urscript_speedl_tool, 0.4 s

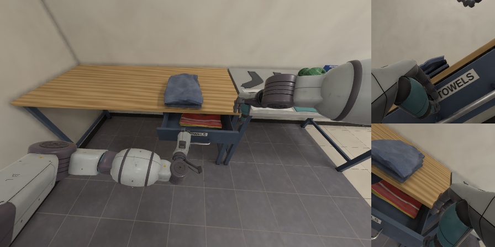R 262 402 459, 0 100 9, 7 -9 99, 56, tips 21 20 153, 30 96 154, 6 96 155. L 3 585 471, 5 65 76, -4 76 -65, 5, tips 21 -46 154, 30 -70 155, 6 -72 155. Base. Head 5 45. Camera 1328, 0 71 71, 100 0 0

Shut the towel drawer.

speedl(in_tool([0.000, 0.000, 0.000, 0.00, 0.00, 0.00]), a=5) # right
rq_move(135) # right
set_thumb([0.000, 0.000, 0.000]) # right
set_index([0.000, 0.000, 0.000]) # right
set_middle([0.000, 0.000, 0.000]) # right
speedl(in_tool([-0.002, -0.057, 0.067, 0.05, -0.01, -0.01]), a=5) # left
rq_move(243) # left
set_thumb([0.000, 0.000, 0.000]) # left
set_index([0.000, 0.000, 0.000]) # left
set_middle([0.001, 0.004, -0.002]) # left
set_base([0.000, 0.000, 0.000])
set_head([0.00, 0.00])
